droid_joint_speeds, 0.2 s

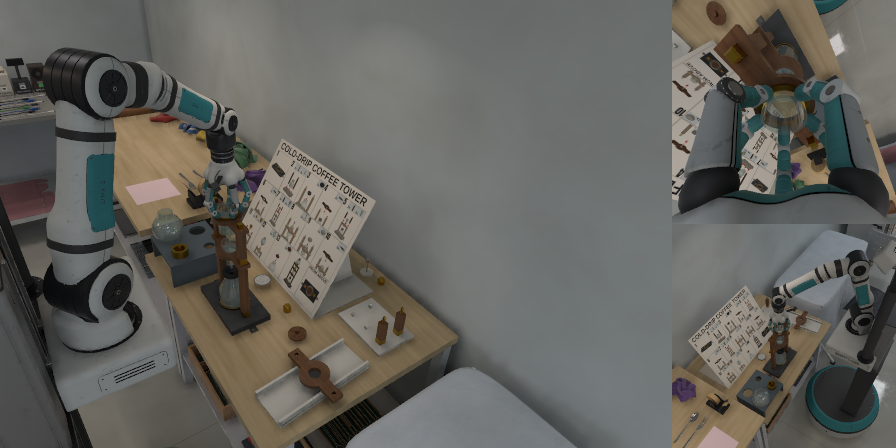R joints -35 10 112 0 59 -56, 439 269 359, 0 -1 -100, -2 100 -1, 51, tips 0 -34 147, 32 -11 147, 20 27 146, -19 26 146, -32 -10 147. Torso joints 700. Base. Camera 35 -762 1012, 51 67 -54, 82 -57 6

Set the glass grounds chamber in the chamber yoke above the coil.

[-0.01, -0.02, 0.00, 0.00, 0.01, 0.01, 0.66, 0.000, -0.014, 0.002, 0.013, -0.005, 0.001, 0.011, 0.008, 0.001, -0.012, 0.007, 0.001, -0.012, -0.004, 0.001, 0.000, 0.000, 0.000, 0.00]
